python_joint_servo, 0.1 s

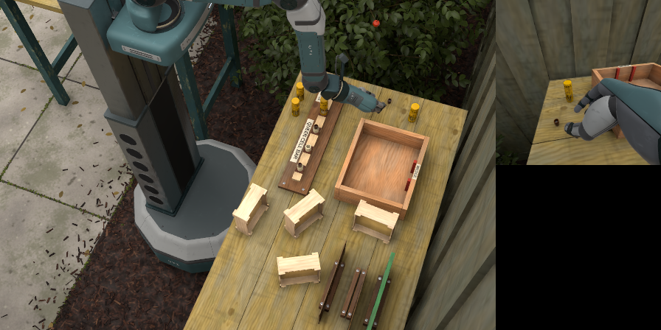R joints -17 85 91 -50 58, 618 204 64, 30 62 -72, 90 -44 0, 14, tips 15 26 124, 15 67 125, 7 44 74. Torso joints 940. Camera 800 -906 1662, -25 42 -87, 92 39 -8
arm.servo_j([-0.289, 1.481, 1.585, -0.876, 1.012])
arm.gripper.move(0.014)
arm.move_thumb(0.015, 0.026, 0.124)
arm.move_index(0.015, 0.067, 0.125)
arm.move_middle(0.007, 0.044, 0.074)
torso.move(0.940)

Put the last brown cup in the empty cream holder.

arm.servo_j([-0.308, 1.569, 1.448, -0.846, 1.028])
arm.gripper.move(0.015)
